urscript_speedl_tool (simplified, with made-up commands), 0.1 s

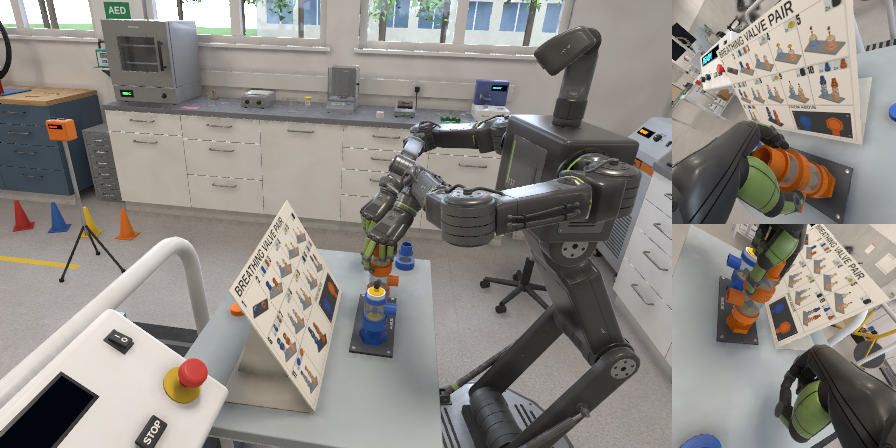R 137 583 1136, -1 100 0, -72 0 -70, 0, tips 18 42 103, 19 52 106, 7 45 64, -10 43 57, -22 41 52. L 125 546 945, 1 100 0, 77 0 64, 58, tips 15 -10 124, 23 -84 125, 6 -84 125, -10 -40 66, -22 -39 59. Base. Camera 692, 1 43 90, 100 -3 0

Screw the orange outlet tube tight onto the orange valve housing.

right: speedl(in_tool([0.000, 0.000, 0.000, 0.00, 0.00, 0.00]), a=5)
right: rq_move(254)
right: set_thumb([0.000, -0.039, 0.032])
right: set_index([0.000, 0.040, 0.032])
right: set_middle([0.001, 0.010, -0.023])
right: set_ring([0.001, 0.009, -0.004])
right: set_little([-0.003, 0.007, -0.017])
left: speedl(in_tool([0.000, 0.000, 0.000, 0.02, -0.04, -0.07]), a=5)
left: rq_move(109)
left: set_thumb([-0.010, 0.051, 0.000])
left: set_index([0.010, -0.025, 0.000])
left: set_middle([-0.010, -0.024, 0.000])
left: set_ring([0.000, 0.010, 0.010])
left: set_little([0.000, 0.000, 0.000])
set_base([0.000, 0.000, 0.00])
